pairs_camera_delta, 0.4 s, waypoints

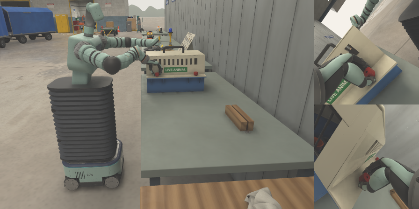R -2 -206 1497, 24 88 42, 93 -33 16, 21, tips 12 23 104, 18 56 105, 3 57 105. L -17 -329 1808, 3 99 14, -2 -14 99, 21, tips 14 -22 104, 19 -57 106, 3 -55 105. Base. Camera 507, -2 -93 -37

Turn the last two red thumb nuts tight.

R: position x=+0 y=-2 z=-1 rotation rx=-0.1 ry=+5.1 rz=+1.9 grip=-15 thumb thumb_x=+2 thumb_y=+12 thumb_z=-3 index index_x=-1 index_y=-8 index_z=-2 middle middle_x=+1 middle_y=-7 middle_z=-2 | L: position x=-1 y=+0 z=+0 rotation rx=+0.0 ry=+5.1 rz=+2.0 grip=-15 thumb thumb_x=-2 thumb_y=-13 thumb_z=-3 index index_x=-1 index_y=+11 index_z=-3 middle middle_x=+1 middle_y=+5 middle_z=-2 | base forward=+0 left=+0 turn_left=+0.0
